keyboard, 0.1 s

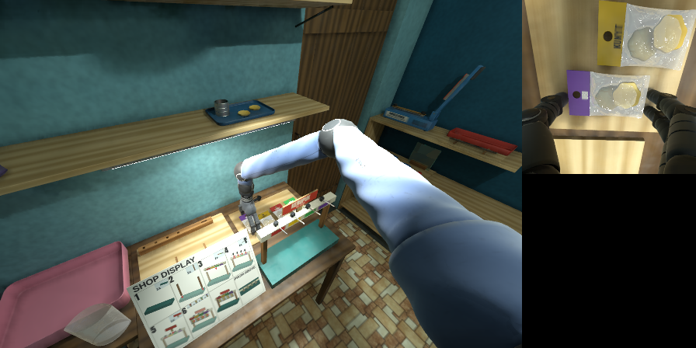R -70 877 694, 1 100 -2, 52 -2 -85, 131, tips 0 -80 177, 15 74 178, -15 73 178. Base. Head -11 37. Camera 909, 0 61 79, 100 0 0

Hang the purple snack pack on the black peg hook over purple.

> x1
